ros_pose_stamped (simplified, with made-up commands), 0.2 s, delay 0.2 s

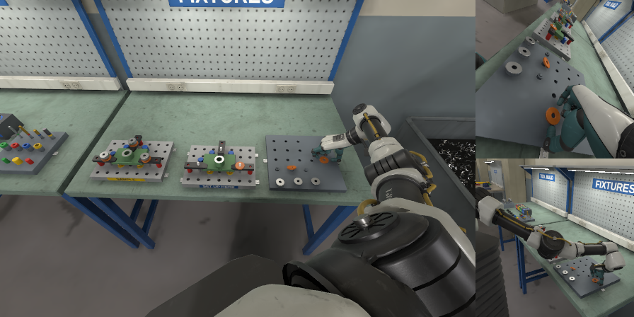R 342 -627 882, 1 1 -100, 71 70 1, 29, tips 16 17 107, 16 77 108, 6 43 75, -10 40 66, -22 39 59. Base. Head -30 50. Camera 58 -46 1535, 56 -32 -77, -50 -87 0
pose: {position: {x: 0.3425, y: -0.6266, z: 0.8821}, orientation: {x: 0.385, y: 0.923, z: 0.005, w: 0.002}}
gripper: {position: 0.0287}
thumb: {thumb_x: 0.0161, thumb_y: 0.0167, thumb_z: 0.1067}
index: {index_x: 0.0160, index_y: 0.0773, index_z: 0.1076}
middle: {middle_x: 0.0062, middle_y: 0.0434, middle_z: 0.0745}
ring: {ring_x: -0.0096, ring_y: 0.0400, ring_z: 0.0658}
little: {little_x: -0.0216, little_y: 0.0390, little_z: 0.0593}
base: {forward: 0.0000, left: 0.0000, turn_left: 0.000}
head: {pan: -0.522, tilt: 0.871}

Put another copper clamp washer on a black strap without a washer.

pose: {position: {x: 0.3423, y: -0.6264, z: 0.8764}, orientation: {x: 0.385, y: 0.923, z: 0.003, w: 0.002}}
thumb: {thumb_x: 0.0158, thumb_y: 0.0162, thumb_z: 0.1063}
index: {index_x: 0.0159, index_y: 0.0770, index_z: 0.1070}
middle: {middle_x: 0.0063, middle_y: 0.0435, middle_z: 0.0738}
ring: {ring_x: -0.0096, ring_y: 0.0400, ring_z: 0.0659}
little: {little_x: -0.0214, little_y: 0.0390, little_z: 0.0594}
base: {forward: -0.0001, left: 0.0000, turn_left: 0.000}
